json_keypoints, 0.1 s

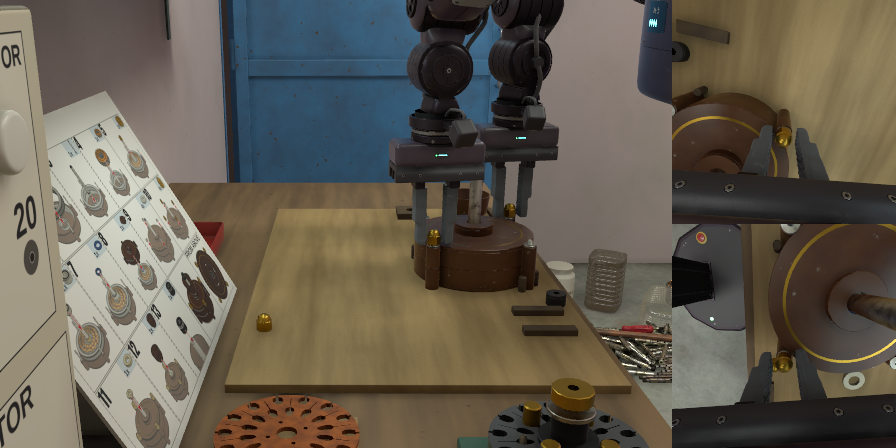R 306 -64 923, 0 0 -100, 99 12 0, 24. L 431 59 925, 0 0 -100, 99 13 0, 24. Base. Camera 552 954 1214, 0 -96 -29, -100 0 0
{"right": {"points": [306.3, -63.6, 1043.2, 284.1, -66.5, 923.3, 327.8, -61.1, 923.2]}, "left": {"points": [431.3, 58.8, 1044.8, 452.7, 61.8, 924.7, 409.0, 56.3, 924.9]}, "base": [0.0, 0.0, 0.000]}

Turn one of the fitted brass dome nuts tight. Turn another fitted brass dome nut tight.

{"right": {"points": [306.4, -63.2, 1043.7, 287.4, -75.2, 923.8, 324.7, -51.9, 923.6]}, "left": {"points": [431.6, 59.3, 1044.1, 449.6, 71.0, 924.0, 412.4, 47.5, 924.2]}}
